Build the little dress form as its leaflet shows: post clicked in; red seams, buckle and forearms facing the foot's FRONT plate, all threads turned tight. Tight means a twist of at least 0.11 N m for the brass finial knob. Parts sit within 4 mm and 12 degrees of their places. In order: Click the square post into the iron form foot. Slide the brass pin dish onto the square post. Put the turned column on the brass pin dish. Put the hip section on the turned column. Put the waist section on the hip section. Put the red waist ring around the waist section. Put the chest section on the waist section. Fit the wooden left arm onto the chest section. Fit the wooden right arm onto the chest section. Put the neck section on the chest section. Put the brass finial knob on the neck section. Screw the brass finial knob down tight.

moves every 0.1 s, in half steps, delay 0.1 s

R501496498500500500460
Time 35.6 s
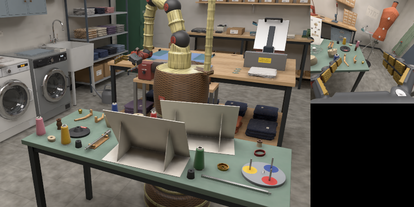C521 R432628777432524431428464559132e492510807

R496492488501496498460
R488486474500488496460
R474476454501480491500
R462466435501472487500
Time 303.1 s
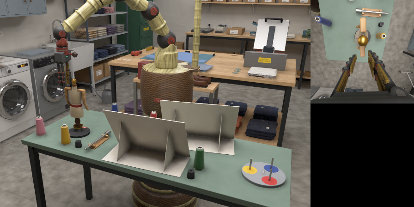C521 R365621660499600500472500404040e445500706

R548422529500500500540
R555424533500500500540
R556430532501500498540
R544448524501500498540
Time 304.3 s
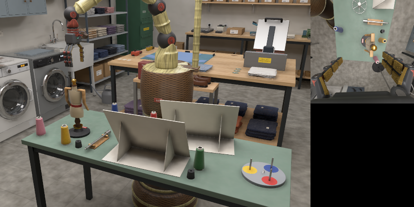C521 R379599669499600500472500404132e462482716

hold
hold
hold
hold
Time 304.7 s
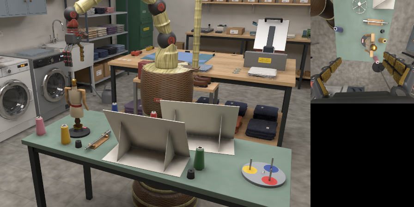C521 R379599669499600500472500404132e462482716

hold
hold
hold
hold
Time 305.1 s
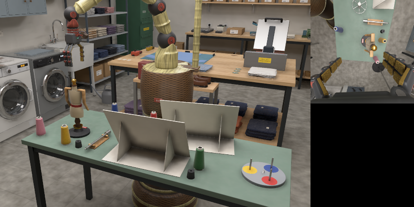C521 R379599669499600500472500404132e462482716

done
